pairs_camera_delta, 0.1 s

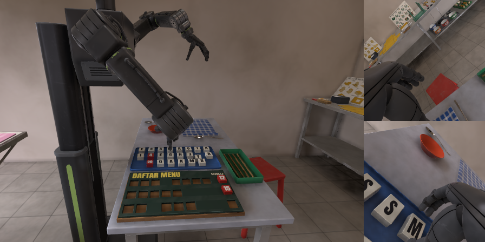R -62 128 991, -3 95 32, -11 -32 94, 43, tips 13 11 104, 20 67 106, 5 67 105, -8 34 55, -18 33 50. L 77 -314 964, -3 95 32, -99 0 -11, 81, tips 13 10 103, 18 -89 104, 3 -90 105, -11 -90 102, -24 -88 86. Base. Camera 482, 3 -95 -32

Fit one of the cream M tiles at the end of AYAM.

R: position x=-1 y=+15 z=+5 rotation rx=-0.1 ry=+1.4 rz=+0.5 grip=-8 thumb thumb_x=+0 thumb_y=+4 thumb_z=+0 index index_x=+0 index_y=-5 index_z=+0 middle middle_x=+0 middle_y=-5 middle_z=+0 little little_x=+0 little_y=+0 little_z=+0 | L: position x=+0 y=+0 z=+0 rotation rx=+0.1 ry=+0.0 rz=+0.0 | base forward=+0 left=+0 turn_left=+0.0
